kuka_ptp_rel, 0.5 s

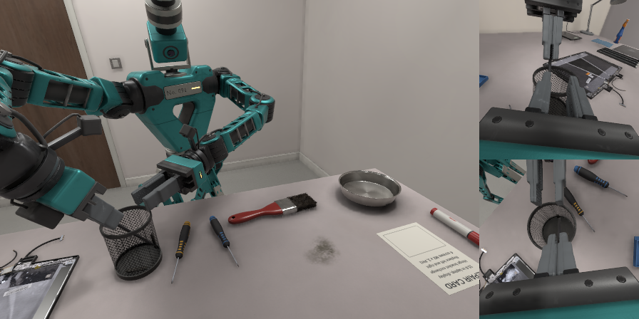R joints -55 126 36 58 -33 96 -117, 462 -425 136, -17 49 -86, 95 30 -2, 5. L joints 76 -13 -94 65 -25 3 -77, 431 -351 123, 13 -98 -12, -99 -13 -1, 27. Torso joints 140. Camera 846 -504 369, -64 65 -41, 73 68 -7

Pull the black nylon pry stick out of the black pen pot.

R: PTP_REL {A1 -0.05, A2 0.01, A3 0.01, A4 -0.07, A5 0.02, A6 0.02, A7 -0.05}
R: GRIP(0.0)
L: PTP_REL {A1 -2.21, A2 -0.95, A3 0.29, A4 0.86, A5 -1.02, A6 -5.97, A7 -0.81}
